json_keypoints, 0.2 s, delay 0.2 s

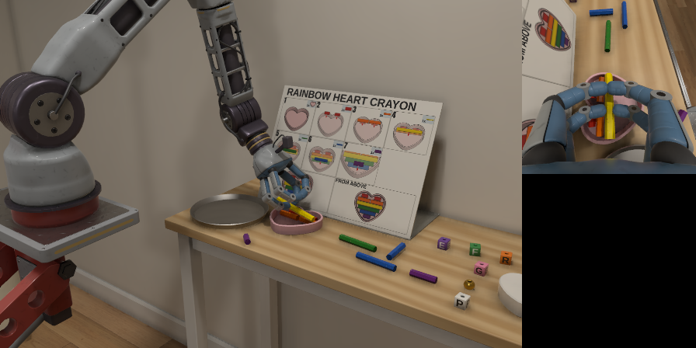R 705 -267 54, -4 -67 -74, -100 6 0, 0, tips 18 -8 130, 18 5 130, -18 12 130, -18 -12 130. Base. Camera -235 -923 535, 73 59 -33, 62 -78 -3
{"arm": {"points": [709.5, -186.5, 143.6, 714.7, -267.2, 54.4, 694.7, -266.1, 54.4], "thumb": [18.4, -8.1, 130.1], "index": [18.4, 4.9, 130.3], "middle": [-18.4, 12.4, 130.3], "ring": [-18.4, -12.2, 130.4]}, "base": [0.0, 0.0, 0.000]}

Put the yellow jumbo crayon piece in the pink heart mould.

{"arm": {"points": [711.2, -186.7, 126.2, 715.7, -267.5, 37.0, 695.7, -266.2, 37.1], "thumb": [18.4, -6.8, 129.3], "index": [18.4, 2.3, 128.9], "middle": [-18.4, 9.1, 128.6], "ring": [-18.4, -8.8, 128.7]}, "base": [0.0, -0.2, 0.000]}
